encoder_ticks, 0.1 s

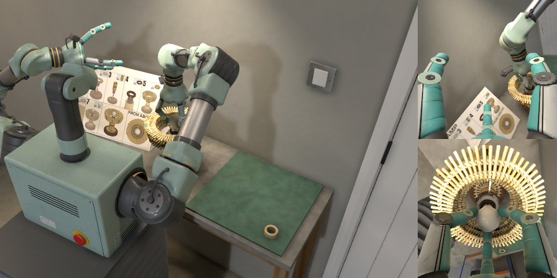R joints 127 2 -126 84 157 -80 145, 495 14 226, 0 0 -100, 48 -88 0, 39, tips 0 -27 146, 25 14 146, -23 13 146. L joints 64 69 -17 143 -125 66 -66, 430 203 463, 79 -61 -7, -61 -79 0, 142, tips 0 82 147, 71 -41 147, -71 -41 147. Torso joints 337. Base. Camera -493 -588 1034, 72 34 -61, 45 -89 3
3498,2075,620,3007,3836,1135,3694,39,0,-27,146,25,14,146,-23,13,146,2780,2830,1858,3671,631,2794,1295,142,0,82,147,71,-41,147,-71,-41,147,337,0,0,2048

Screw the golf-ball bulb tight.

3468,2097,672,3008,3797,1096,3648,41,0,-29,146,26,15,146,-24,14,146,2777,2830,1858,3672,630,2792,1296,142,0,82,147,71,-41,147,-71,-41,147,338,0,0,2048
